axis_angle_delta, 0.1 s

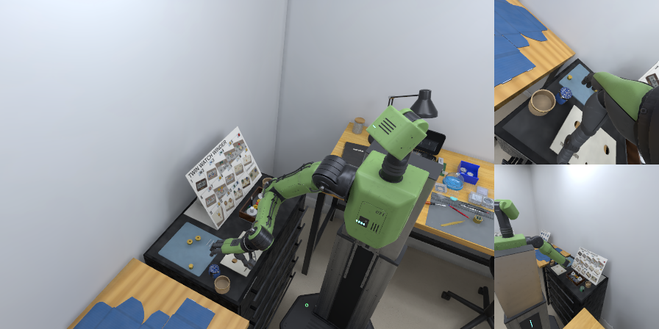R 327 -394 967, -2 -5 -100, 27 -96 4, 96, tips 15 -33 110, 21 126 111, 4 127 112, -12 127 108. Base. Camera 932 108 2147, -61 -44 -66, -59 80 2

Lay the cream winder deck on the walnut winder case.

position: -4.7 -0.6 -1.1; rotation: -0.21 -0.29 -0.93 4.9; thumb: 0.0 0.3 0.2; index: 0.0 -0.3 0.2; middle: 0.0 -0.4 0.3; ring: 0.0 -0.4 0.3
base: 0.0 0.0 0.0
